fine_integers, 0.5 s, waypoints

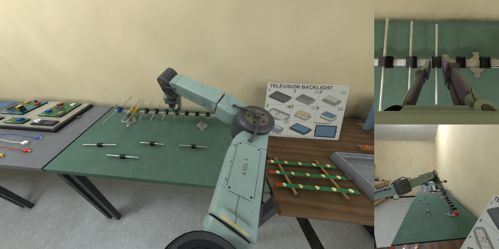R 852 239 126, 49 7 -87, 14 -99 0, 25. Base. Camera 240 21 506, 77 19 -61, 24 -97 0
85200,23917,12615,-29981,-2091,-7905,2506,0,0,0

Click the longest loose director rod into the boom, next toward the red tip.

82805,26852,15367,-29536,-3746,-7790,3810,6,10,0
